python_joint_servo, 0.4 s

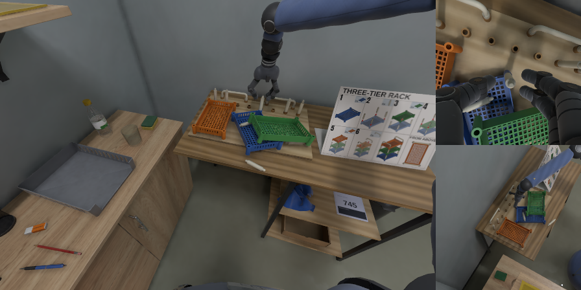R joints 116 30 -126 86 -66 12 -122, 935 -273 145, 19 -7 -98, -8 -99 6, 40, tips 0 -32 176, 15 30 178, -15 30 178. Torso joints 652. Base. Camera 139 -9 628, 69 -3 -72, -5 -100 0
arm.servo_j([2.027, 0.527, -2.203, 1.501, -1.150, 0.212, -2.122])
arm.gripper.move(0.040)
arm.move_thumb(0.000, -0.032, 0.176)
arm.move_index(0.015, 0.030, 0.178)
arm.move_middle(-0.015, 0.030, 0.178)
torso.move(0.652)
base.move(0.000, 0.000, 0.000)

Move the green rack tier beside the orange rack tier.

arm.servo_j([2.096, 0.530, -2.185, 1.478, -1.234, 0.317, -2.064])
arm.gripper.move(0.118)
arm.move_thumb(0.000, -0.074, 0.177)
arm.move_index(0.015, 0.073, 0.178)
arm.move_middle(-0.015, 0.073, 0.178)
